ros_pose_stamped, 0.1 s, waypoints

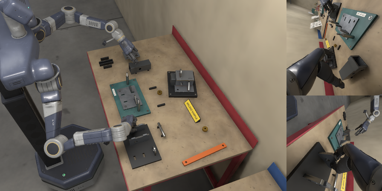R 414 -409 53, 57 -6 -82, 11 99 0, 3, tips 15 37 124, 24 55 126, 6 55 125, -10 41 57, -21 41 51. L 615 47 134, 56 -6 -83, 11 99 0, 96, tips 16 12 123, 24 -106 124, 6 -107 125, -10 -40 66, -21 -39 60. Base. Camera 141 -1102 1197, 28 59 -76, 90 -43 0
right_pose: {position: {x: 0.4136, y: -0.4087, z: 0.0533}, orientation: {x: 0.054, y: 0.952, z: -0.015, w: 0.300}}
right_gripper: {position: 0.0032}
right_thumb: {thumb_x: 0.0149, thumb_y: 0.0369, thumb_z: 0.1239}
right_index: {index_x: 0.0238, index_y: 0.0550, index_z: 0.1255}
right_middle: {middle_x: 0.0060, middle_y: 0.0551, middle_z: 0.1247}
right_ring: {ring_x: -0.0095, ring_y: 0.0406, ring_z: 0.0573}
right_little: {little_x: -0.0214, little_y: 0.0407, little_z: 0.0514}
left_pose: {position: {x: 0.6153, y: 0.0473, z: 0.1339}, orientation: {x: 0.051, y: 0.955, z: -0.017, w: 0.293}}
left_gripper: {position: 0.0960}
left_thumb: {thumb_x: 0.0156, thumb_y: 0.0120, thumb_z: 0.1230}
left_index: {index_x: 0.0238, index_y: -0.1057, index_z: 0.1241}
left_middle: {middle_x: 0.0064, middle_y: -0.1067, middle_z: 0.1252}
left_ring: {ring_x: -0.0100, ring_y: -0.0401, ring_z: 0.0662}
left_little: {little_x: -0.0209, little_y: -0.0386, little_z: 0.0604}
base: {forward: 0.0000, left: 0.0000, turn_left: 0.000}

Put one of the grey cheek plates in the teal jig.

right_pose: {position: {x: 0.4137, y: -0.4092, z: 0.0584}, orientation: {x: 0.047, y: 0.953, z: -0.014, w: 0.299}}
right_gripper: {position: 0.0000}
right_thumb: {thumb_x: 0.0161, thumb_y: 0.0518, thumb_z: 0.1190}
right_index: {index_x: 0.0219, index_y: 0.0464, index_z: 0.1224}
right_middle: {middle_x: 0.0056, middle_y: 0.0484, middle_z: 0.1216}
right_ring: {ring_x: -0.0101, ring_y: 0.0432, ring_z: 0.0556}
right_little: {little_x: -0.0211, little_y: 0.0408, little_z: 0.0511}
left_pose: {position: {x: 0.6153, y: 0.0477, z: 0.1339}, orientation: {x: 0.050, y: 0.955, z: -0.017, w: 0.293}}
left_thumb: {thumb_x: 0.0154, thumb_y: 0.0123, thumb_z: 0.1235}
left_index: {index_x: 0.0233, index_y: -0.1053, index_z: 0.1247}
left_middle: {middle_x: 0.0067, middle_y: -0.1061, middle_z: 0.1254}
left_ring: {ring_x: -0.0103, ring_y: -0.0402, ring_z: 0.0660}
left_little: {little_x: -0.0206, little_y: -0.0386, little_z: 0.0602}
base: {forward: 0.0000, left: 0.0001, turn_left: 0.000}
